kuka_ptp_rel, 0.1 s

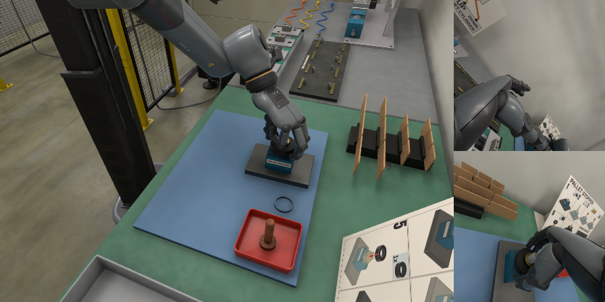R joints 78 85 -121 119 28 -58 129, 512 -376 949, 1 0 -100, 72 -70 1, 64, tips 17 6 124, 27 86 125, 6 86 125, -13 40 63. L joints -29 64 -11 120 5 37 137, 423 214 1155, 4 -99 17, -100 -4 0, 96, tips 17 13 122, 29 -106 124, 6 -107 125, -18 -107 121. Torso joints 779. Base. Camera 445 -858 1379, -9 72 -69, 99 10 -3

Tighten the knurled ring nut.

R: PTP_REL {A1 -1.24, A2 2.52, A3 -0.12, A4 -1.77, A5 -6.26, A6 9.97, A7 -6.59}
R: GRIP(62.8)
R: SET_ring({ring_x 0.3, ring_y -0.1, ring_z 1.6})
